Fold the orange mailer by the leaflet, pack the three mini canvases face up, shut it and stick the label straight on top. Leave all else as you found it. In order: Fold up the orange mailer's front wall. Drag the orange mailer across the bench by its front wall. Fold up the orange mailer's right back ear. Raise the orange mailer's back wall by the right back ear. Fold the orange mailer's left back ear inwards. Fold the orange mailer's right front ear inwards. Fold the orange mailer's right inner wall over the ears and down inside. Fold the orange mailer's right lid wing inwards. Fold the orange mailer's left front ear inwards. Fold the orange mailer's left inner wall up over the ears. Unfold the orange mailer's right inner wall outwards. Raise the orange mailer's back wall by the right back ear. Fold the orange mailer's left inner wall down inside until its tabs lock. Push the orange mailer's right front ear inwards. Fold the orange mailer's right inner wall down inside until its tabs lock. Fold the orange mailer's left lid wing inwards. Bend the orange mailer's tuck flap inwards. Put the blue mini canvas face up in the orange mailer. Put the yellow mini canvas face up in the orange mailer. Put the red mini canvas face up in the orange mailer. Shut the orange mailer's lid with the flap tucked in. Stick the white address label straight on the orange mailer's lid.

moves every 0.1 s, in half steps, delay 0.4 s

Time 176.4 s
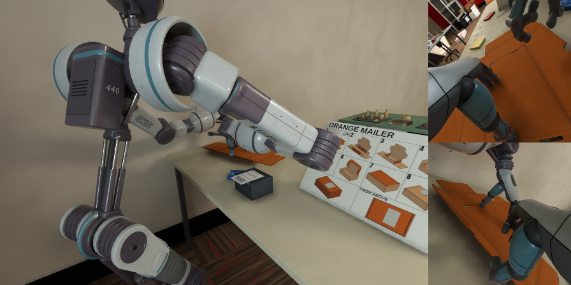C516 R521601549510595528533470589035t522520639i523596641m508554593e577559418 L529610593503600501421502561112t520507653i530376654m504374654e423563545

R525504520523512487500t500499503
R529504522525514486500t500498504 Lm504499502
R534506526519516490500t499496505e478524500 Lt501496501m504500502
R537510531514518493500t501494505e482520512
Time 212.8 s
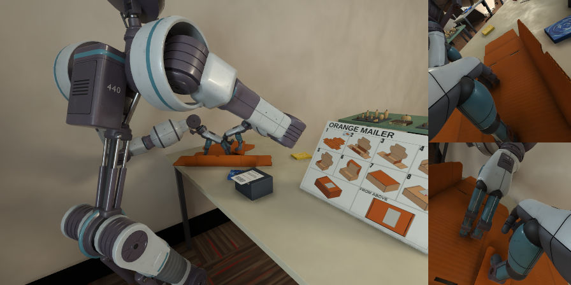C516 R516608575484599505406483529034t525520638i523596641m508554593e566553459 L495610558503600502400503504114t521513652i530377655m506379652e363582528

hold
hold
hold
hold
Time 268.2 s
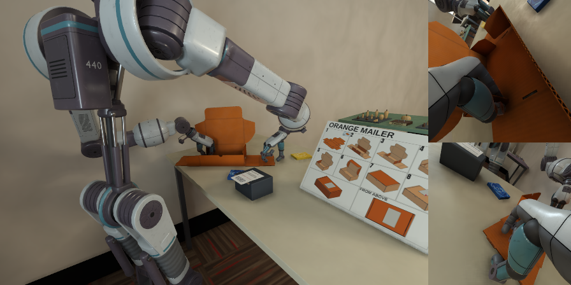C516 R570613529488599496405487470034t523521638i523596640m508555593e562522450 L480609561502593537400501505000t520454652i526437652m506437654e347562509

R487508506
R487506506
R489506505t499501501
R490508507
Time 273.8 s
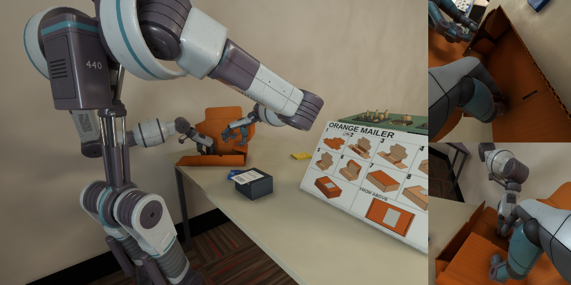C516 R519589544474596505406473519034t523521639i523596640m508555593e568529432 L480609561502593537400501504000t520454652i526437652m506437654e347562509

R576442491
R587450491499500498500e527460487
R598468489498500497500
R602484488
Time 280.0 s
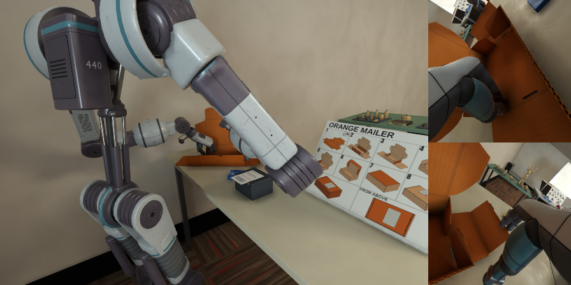C516 R547594518518598511583479552110t522493653i530623655m505624654e547561387 L480609561502593537400501504000t520454652i526437652m506437654e347562509

R509468503e517488503
R514470503500500500500m499501500
R514476503
R508490502
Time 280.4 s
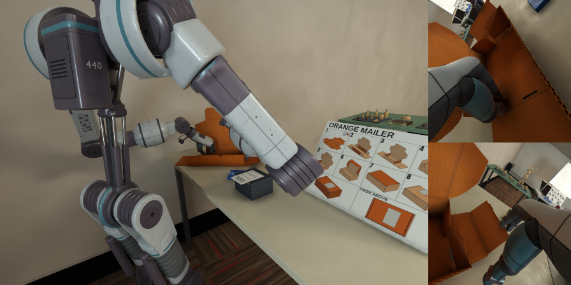C516 R547591518517598511583479552109t522493653i530623655m506622655e548560388 L480609561502593537400501504000t520454652i526437652m506437654e347562509

Rm500501500
hold
hold
R527512504494500509500t500502500i500498500m500499500
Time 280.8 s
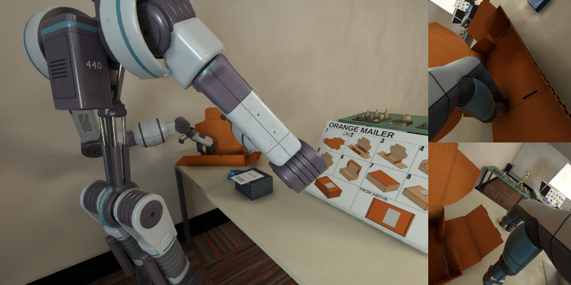C516 R549584517517598511583479552109t522493653i530623655m506622655e550558388 L480609561502593537400501505000t520454652i526437652m506437654e347562509

R549522502489498517500t500504501
R543538503485498522500t500501500i500499500m500500499
R516554506487498520500t500502500i500499500
R489560509488500515500t500506501i500496501m500499500e492508513
R476554511492500510500t499500500i500499500
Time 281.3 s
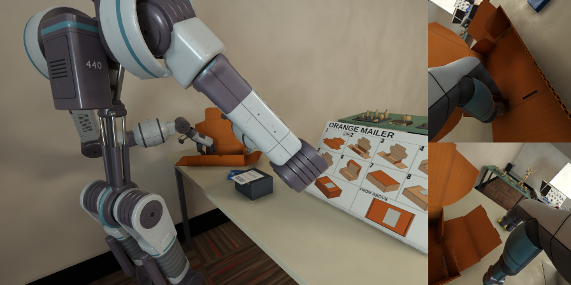C516 R551584517515598510583482552109t522494653i530623655m506622655e551557388 L480609561502593537400501505000t520454652i526437652m506437654e347562509

R481532510t500497499m500499500
R493514507t500496499i500502499
hold
hold
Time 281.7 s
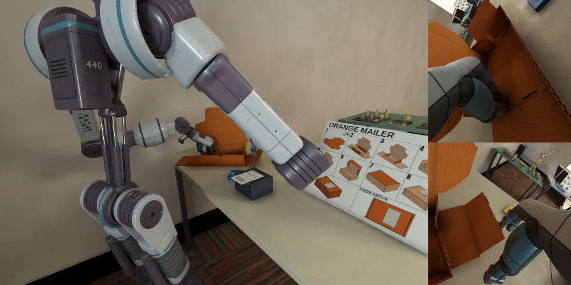C516 R554594517502600501584498554104t522497654i530620655m506622654e552557389 L480609561502593537400501504000t520454652i526437652m506437654e347562509

R480496506511498483500t500499500i500502500m500501500
R456488510523498466500t500498500i500501500
R440484511528498458500i500502500m500502500
R442484514528496458500t500501500i500498500m500499500e471524488
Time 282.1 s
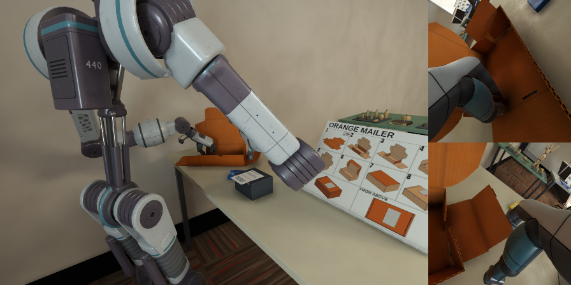C516 R552597518500600500584500554105t521495653i530621654m506621654e550558391 L480609561502593537400501504000t520454652i526437652m506437654e347561509

R455490515525488465500m500499500e489510483
R469496515520480475500i500497500m500498500e505496475
R478496514517476482500t500501500e514486470
R478498514517474482500t500506501i500496501m500498500
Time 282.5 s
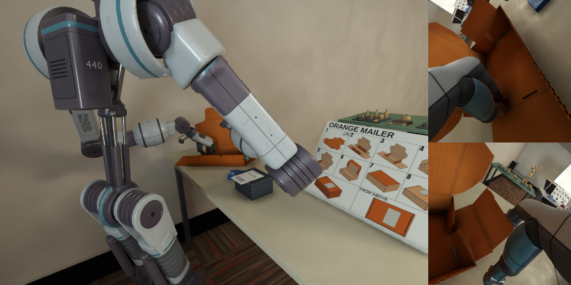C516 R546595519518597513582478553109t521493653i530623654m506622654e546561388 L480609561502593537400501504000t520454652i526437652m506437654e347561509

R478500514517472482500t500514502i500491502m500496500
R478502514515472486500t500516502i500490502m500495500
R484502515507466493500t501520501i500487501m500493500 L497538502
R488504518502458499500t501516500i500490500
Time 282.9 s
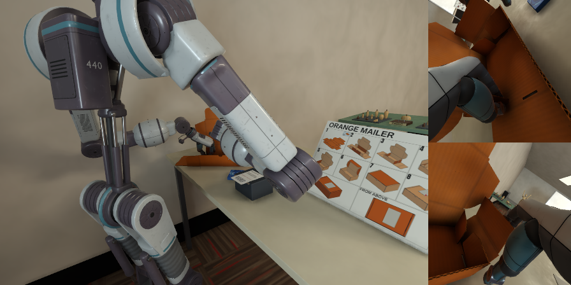C516 R539592523535589530568454557105t522495653i529620654m506621654e546562384 L480609561502593537400501505000t520454652i526437652m506437654e347562509

R493504519497452502500t501510500i500493500e569436481
R493504519495452503500t501506499i500493499m500494500e569430488
R494504520493452504500t501499499i501498499m500495500e564432496
R493504522494452506500t502498499i500501499m500498500e560432504
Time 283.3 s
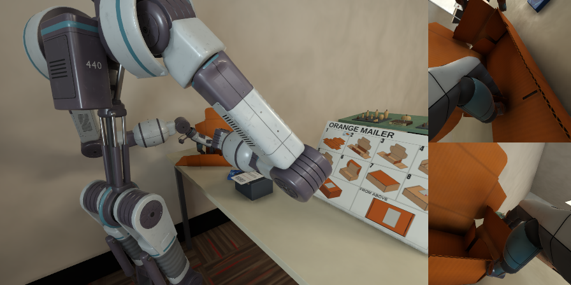C516 R534591526536582545550442564082t521511655i529610656m506615654e550558378 L480609561502593537400501504000t520454652i526437652m506437654e347562509

R489510519487454506500t502501500i500502500m500503500
R490510518480458506500t501509500i500496500m500498500
R490512518474460505500t501509501i500495501m500498500e555426548
R490514518474462505500e547434550
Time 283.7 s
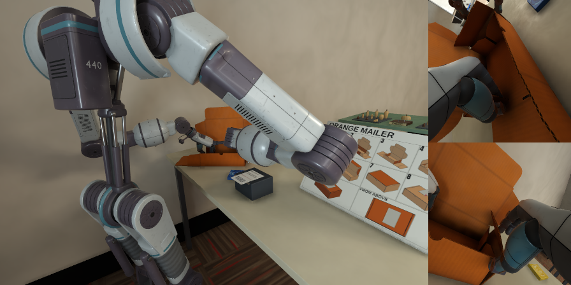C516 R532591529520583552526444579068t519516654i529601655m506609654e562545376 L480609561502593538400501504000t520454652i526437652m506437654e347562509

R491512515479470504500t502507500i501497500m500501500e537446550
R495514510482482502500t503508500m500501500e528454543
R497512509484488501500t503493499i502503499m500499500e524458540
R497510509486488500500t502494499i501501499m500497500
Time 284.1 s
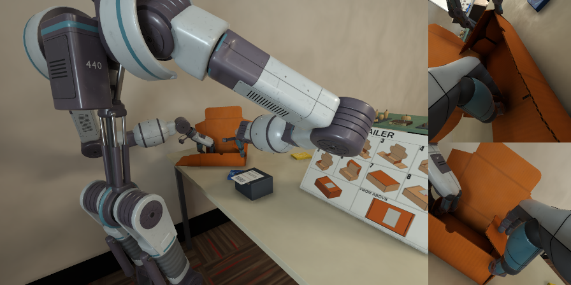C516 R529592531503589545502455589070t518515654i528603655m506608654e574530382 L480609561502593538400501504000t520454652i526437652m506437654e347562509

L495536503
Rt501502500i500497500m500496500
R501504502496498501500t501502500m500496500
Rt500501500m500497500
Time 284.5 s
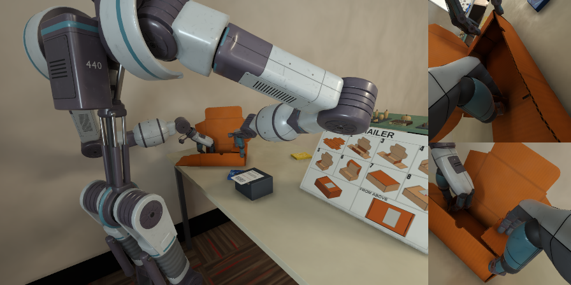C516 R527594531497594533489467594070t520514655i529602655m506608654e581520390 L480609561502593538400501504000t520454652i526437652m506437654e347562509

R501506504
Rt500499500m500498500
Ri501499500e493516493
Re486530485
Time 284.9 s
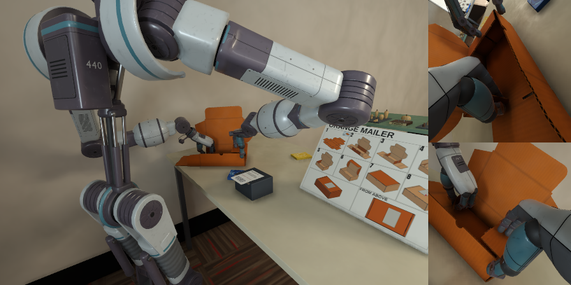C516 R527594532496595530485470594073t521510654i529603655m506605654e582517393 L480609561502593537400501504000t520454652i526437652m506437654e347562509

Re481538482
R502506503e479538483
Re478540481
Rt500499500e476540482
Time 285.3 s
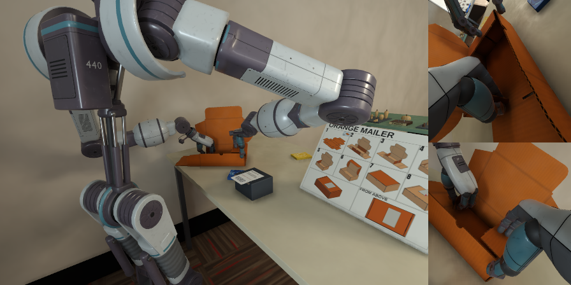C516 R527594532496596529485470594073t521509654i529602655m506603654e582518393 L480609561502593537400501504000t520454652i526437652m506437654e347562509

Re475542483
Re473542484
R502506503500502500500e470544484
Re474536486
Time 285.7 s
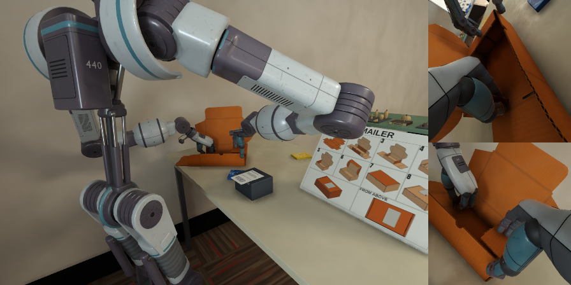C516 R527594531495596529485471594073t522509654i530602655m506604654e578525389 L480609561502593537400501504000t520454652i526437652m506437654e347562509

hold
L497536502
hold
hold
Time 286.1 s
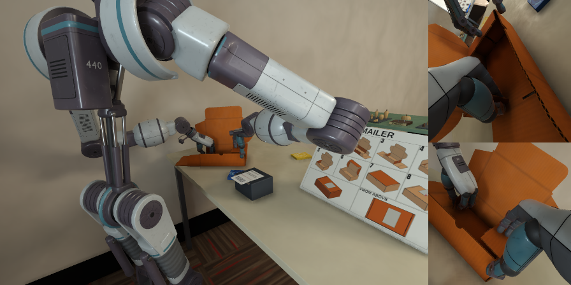C516 R527594531495596529485470594074t522508654i530602655m506603654e573533385 L480609561502593537400501504000t520454652i526437652m506437654e347562509

R506506501494488499500i499500500
R510506501492478498500i500502500m500501500
R514504500492474498500t500499499i500506500m500504500
R513504498490472499500t499500499
R514504496492470498500t499499500i500505500m500505501 L495538503
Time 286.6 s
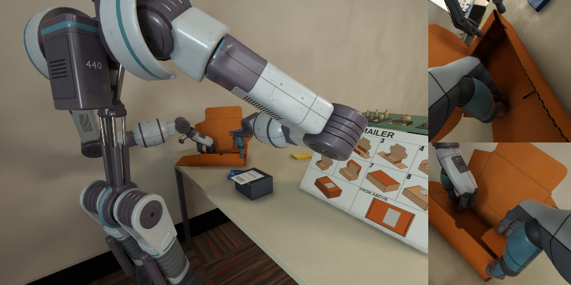C516 R527594531496595530485470594074t522508654i530602655m506603654e571536384 L480609561502593537400501504000t520454652i526437652m506437654e347562509

R513504498493470500500t499500500i500502500m501503500
R512506500496470501500
R512504504496470501500t500502500i500499500m501498500
R514504515494468499500t500503500m500499500
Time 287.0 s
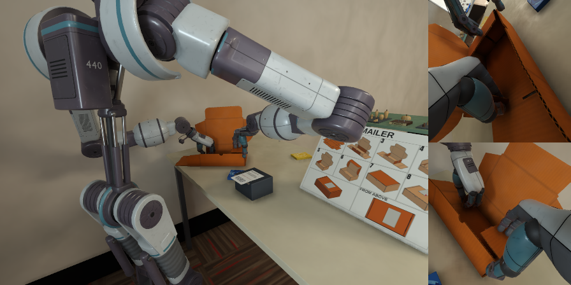C516 R528594530493597524469475592079t522508653i530606655m505607654e578524389 L480609561502593537400500504000t520454652i526437652m506437654e347562509

R514502529494468499500t501508500i500495500m500497500
R512502533494476499500t501516500i500489500m500494500
R508502531496482501500t501519499i499487500m500493500
R508504526497486499500t501520498i499485499m500491499
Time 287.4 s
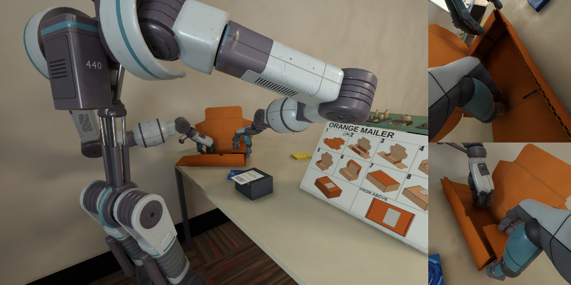C516 R530594529489597520450477584082t521508653i530609655m506611654e583516394 L480609561502593537400501504000t520454652i526437652m506437654e347562509

R505506526497486499500t499495500i499500500m500499500
R506506527499482498500i500503500m500499501
R504506528500478500500t500497500i500501500m500501501 L497538502
R505506526500474500500t500501500m500499500
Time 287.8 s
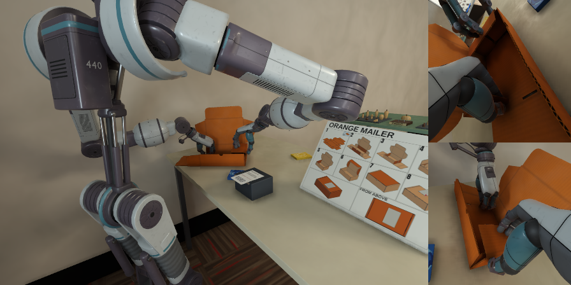C516 R532593534486598516436479574061t522521653i530601655m506605654e582517402 L480609561502593537400501504000t520454652i526437652m506437654e347562509

R505504526500474500500t500501500i500498500m500499500
R505504523500472500500t500501500i500498500m500495500
R505504518498470501500t500502500i500497500
R504504517497468499500m500495500
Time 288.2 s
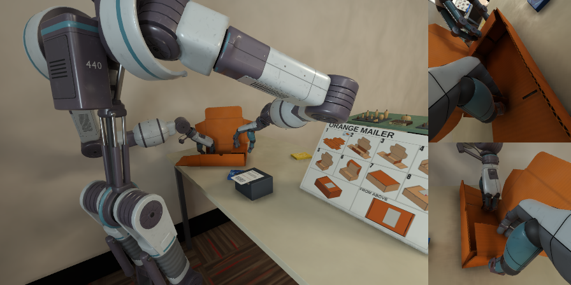C516 R533593538484598514426479564062t521518653i530599655m506601654e580520409 L480609561502593537400501504000t520454652i526437652m506437654e347562509

R504506517499468498500t500503500m500499500e485496558
R503506519499462498500t501511498i500493499m500497499e482494567
R504506521497460499500t501519497i500488498m500495499e477496575
R503508515497472499500t501519497i500487498m500494499e482498553
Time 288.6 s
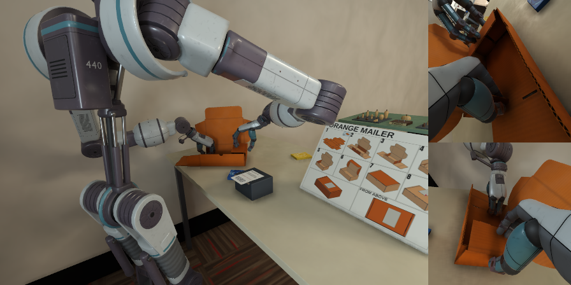C516 R533593541480597511415477548056t521520653i530596655m506598654e576522418 L480609561502593537400501504000t520454652i526437652m506437654e347562509

Rt498495501i500503501m500499501
Rt497491501i500508502
Rt496489501i500510502 L497536502
R499508506t498495500i500506500
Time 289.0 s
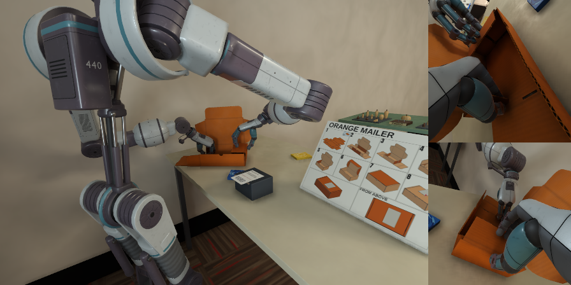C516 R534593544478597506406477524044t523528652i530590654m506594654e573522431 L480609561502593538400501504000t520454652i526437652m506437654e347562509

R491510504497500492500t500499500i500502500m500502500
R484514501496500486500t501503500i500497500m500500501
R484520501494500487500t501506500i500496500m500500501
R491528501497500492500t501513499i500492499m500498501
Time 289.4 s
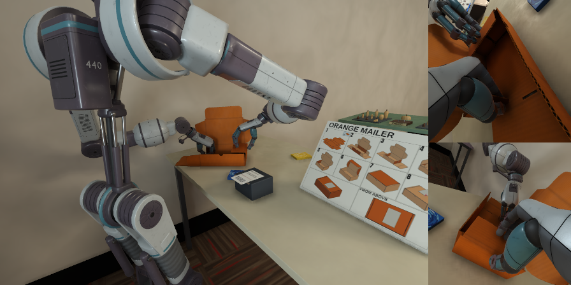C516 R534593544478597505404478519049t521523653i530593655m506592654e572521434 L480609561502593537400501504000t520454652i526437652m506437654e347562509

R494536502497500495500t502521496i500488497m500495499
R495538503497500495500t502522496i500489498
R493540504497500492500t502516497i500495499m500496499
R489544505498500489500t501510499i500500501m500499500
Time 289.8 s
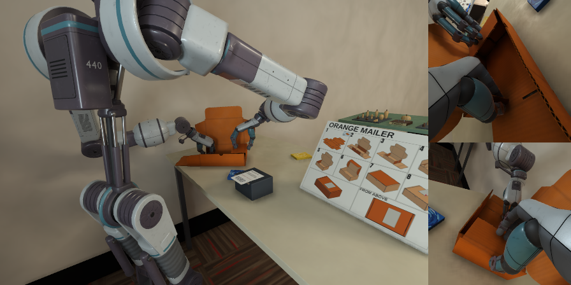C516 R532594544485599503403484519049t521522653i530593655m506591654e572520434 L480609561502593537400501504000t520454652i526437652m506437654e347562509

R489548505496500491500t501505500i500504501m500502501
R492548505496500491500t500501500i500505501m500503501
R493546504499500491500t501500500i500505500m500503500e494504509
R496538505500500493500t500503500i500501500
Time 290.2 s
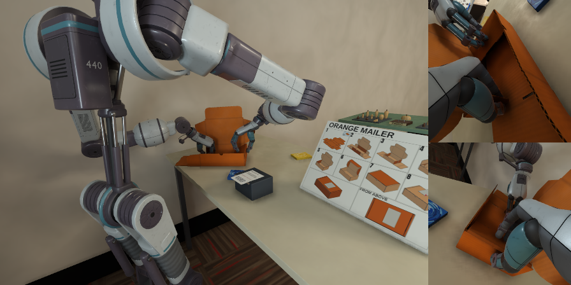C516 R532599544489599502403489520036t521529652i530583653m506587653e571521435 L480609561502593538400500504000t520454652i526437652m506437654e347562509

R501524504498500494500t501515497i500493498m500497499
R502516503t502526493i500484496m500493498
R504510502499502498500t503529492i500483496m500492498
R501508502t503529491i500484496m500491498
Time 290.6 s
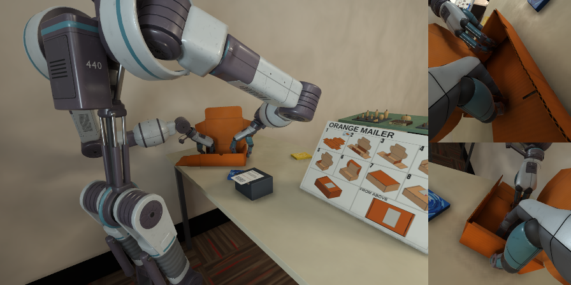C516 R531607544496600500402496519042t521526653i530589654m506589654e569523438 L480609561502593537400500504000t520454652i526437652m506437654e347562509

R498506504499500498500t503527492m500493499
R497506502i499488497m500494499
R499506503t503526492i499487497m500495499
R499506503t503527491i500485496m500494499
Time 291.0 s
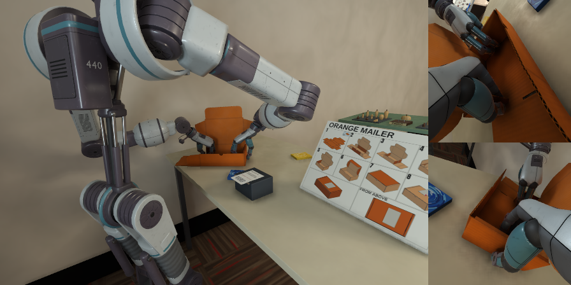C516 R533610544500600500402500520027t521534651i530579652m506584652e569523438 L480609561502593537400500504000t520454652i526437652m506437654e347562509

R501504502t503528491m500493498
R501504502i500484495
R504504502
R504502502
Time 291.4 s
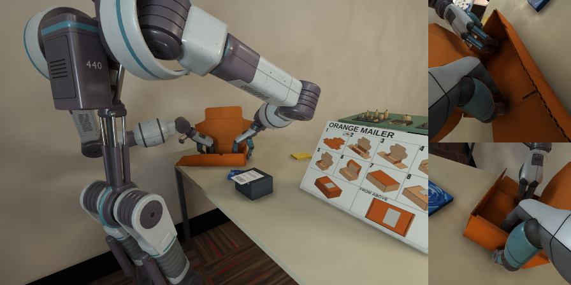C516 R534610543500600499402500520022t521537651i529579652m506580652e569522438 L480609561502593538400500504000t520454652i526437652m506437654e347562509

R504502502
R504500502t503526491i499483495m501491498
hold
R504502502
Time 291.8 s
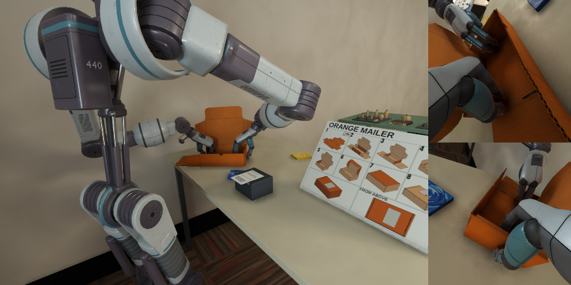C516 R534610543500600499402500520019t521539652i530578653m506579652e569522438 L480609561502593537400500504000t520454652i526437652m506437654e347562509

Rt503526491i500482494m500490497
R506504501
hold
R504504502t503526490i500482494m501490496
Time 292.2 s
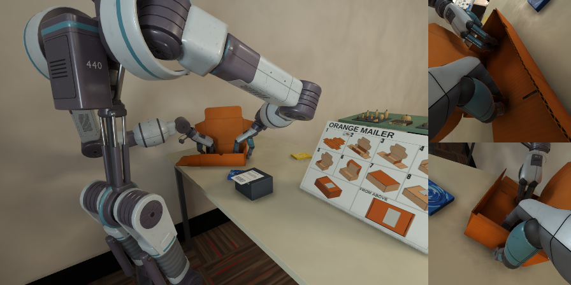C516 R535609543500600499402500520015t521541652i529576653m506577653e570522438 L480609561502593537400500504000t520454652i526437652m506437654e347562509

Rt502523491m500495498
Rm500495499
R499502503t502524491i499486495
Rt503525490i499485494m501494498
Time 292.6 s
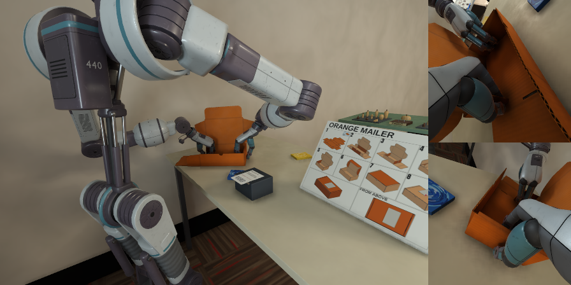C516 R536609543500600499402500520004t521546651i529570652m506571652e570522437 L480609561502593537400500504000t520454652i526437652m506437654e347562509

hold
Rt503526490i500484494m500492497
Rt502520493i500488496m500494498
Rt500507498i500496499m500498499
Rt500500499i499500500m500501500
Ri500501500m500501500
Rt500500499i500501500m500501500
Ri500501499m500501499
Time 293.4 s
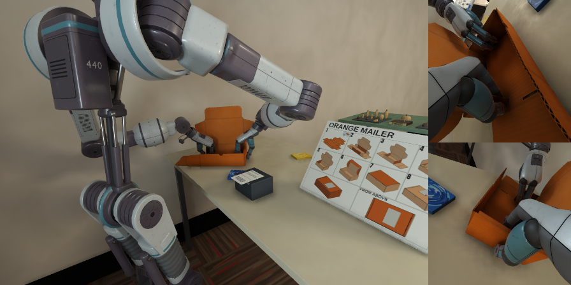C516 R536609543500600499402500520004t521546652i530570653m506571653e570522437 L480609561502593537400500504000t520454652i526437652m506437654e347562509

Rt500499500i500503500m500503500
Rt500492500i500509500m500508500
Rt501488501i500511501m500509501
Rt501490501i500508501m500508501
Rt500496501
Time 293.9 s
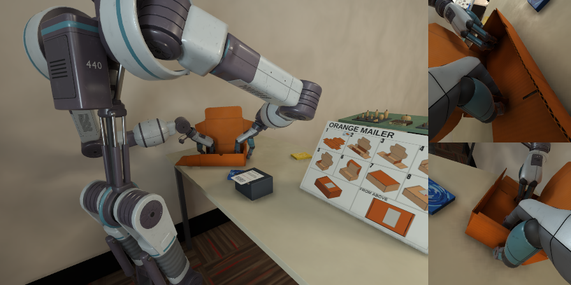C516 R536609543500600499402500520009t521543652i529572653m506573652e570522437 L480609561502593537400500504000t520454652i526437652m506437654e347562509

Rm500502501
R502502503
R502486503
R501468504
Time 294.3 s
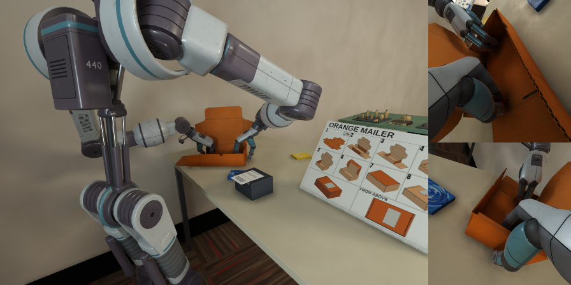C516 R535609543500600499402500520030t522532653i529583654m506582653e570522437 L480609561502593537400500504000t520454652i526437652m506437654e347562509

R501448504
R502440503
R501432502498508497500e526462485
R500434500496518493500e530458480
R509446496495530489500e530460473
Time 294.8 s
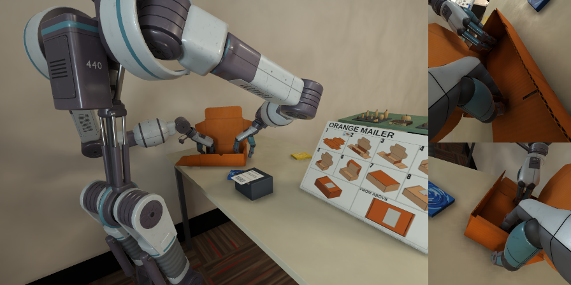C516 R535605543500600500402500520031t521532653i529583654m506584654e571521437 L480609561502593537400500504000t520454652i526437652m506437654e347562509

R516462495493538486500e526464471
R520480494492542484500
R517494496493538486500
R511502498496524491500
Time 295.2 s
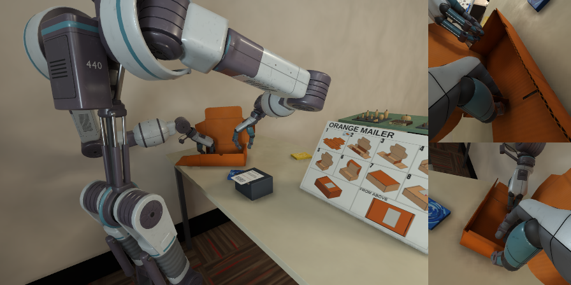C516 R535591543504600499403504526031t521533653i529583654m506583654e576513434 L480609561502593537400500504000t520454652i526437652m506437654e347562509

hold
R503504505500502500500
hold
hold
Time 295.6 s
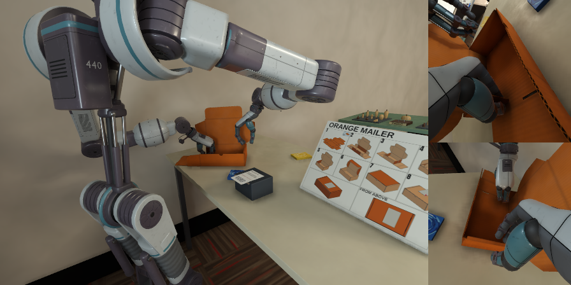C516 R539586540513599491415516551031t521533653i529583654m506583654e580507429 L480609561502593538400500504000t520454652i526437652m506437654e347562509

R502514503
R505524504
R505530504
R506526506
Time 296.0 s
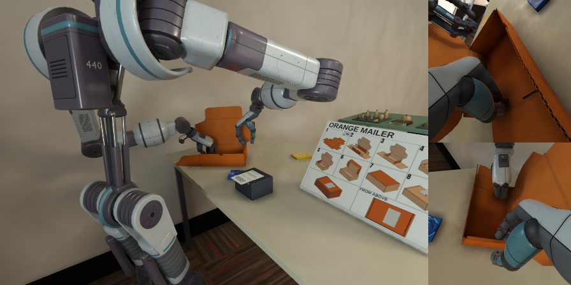C516 R540586540515598491418517554031t521533653i529583654m506583654e581507428 L480609561502593537400500504000t520454652i526437652m506437654e347562509

R503518505
hold
Ri500501501
hold
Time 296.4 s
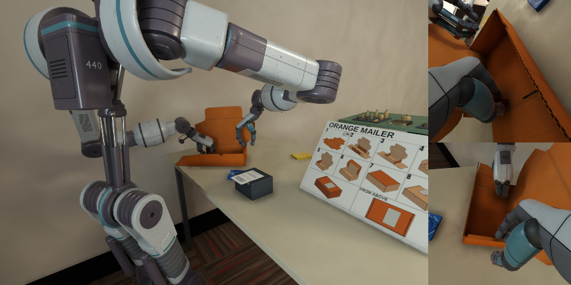C516 R540589540514599491418517554031t521533653i529583654m506583654e580508428 L480609561502593537400500504000t520454652i526437652m506437654e347562509

R502510503i501502501
R502516503
R504520502
R503526501i500504501
R504532499
R506534501i500506502
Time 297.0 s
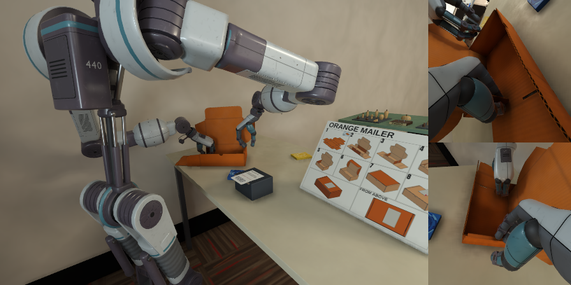C516 R540590540514599491418517554030t521533653i530582654m506583654e580509428 L480609561502593538400500504000t520454652i526437652m506437654e347562509

R507536500i500508503
R509536499i500510503m500502501
Ri500512503
Ri500513503m500503501
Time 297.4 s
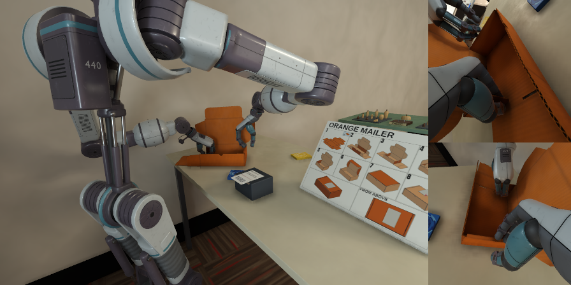C516 R539591541513599492418516554028t521533653i530579653m506583654e579510428 L480609561502593538400501504000t520453652i526436652m506437654e347562509

Ri501514504m500504502
R509536499i501515504
R509540499i501516504m500504502
R509544499i501517504
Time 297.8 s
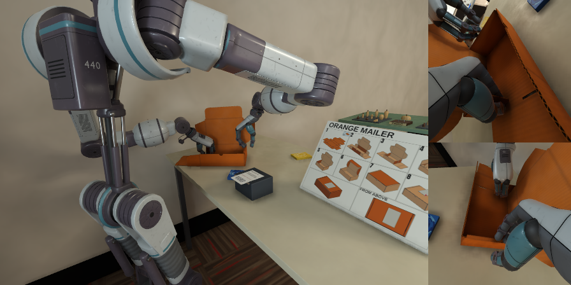C516 R539591541512599492417515554027t521532653i530578653m506582654e579510428 L480609561502593538400501504000t520453652i526436653m506437654e347562509

R509546499i501518504m500505502
Ri501520504
R509548499i501521504m499505502
Ri501522504m499506502
Ri501523504
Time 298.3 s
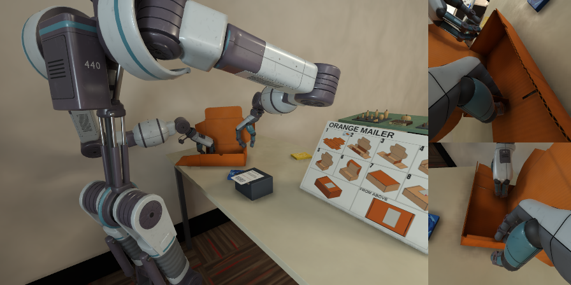C516 R539591541512599493417514555027t521533653i530578653m506582654e579510428 L480609561502593538400501504000t520453652i526436653m506437654e347562509

Ri501524504
Ri501525504m500507502
Ri501526504
R507546500i501527504
R507536500
R507524500i501527504m499506502
R506512501
R502502503495498496500
R503498505496488493500i500494499
